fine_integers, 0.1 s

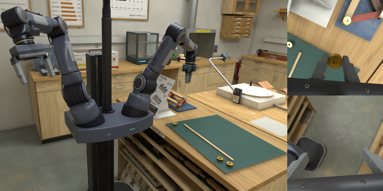R 255 -389 440, 35 20 -91, 50 -86 0, 110. L 8 586 255, 1 -1 -100, -32 95 -1, 29. Base. Camera 1159 -488 675, -80 50 -33, 51 86 4
25464,-38932,44020,-28681,-7772,-6111,11000,835,58645,25481,-5107,30929,-134,2893,0,0,0

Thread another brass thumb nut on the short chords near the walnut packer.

25483,-38931,44039,-28693,-7765,-6093,11000,-1546,60586,24604,-7860,30406,-27,1709,7,-3,0
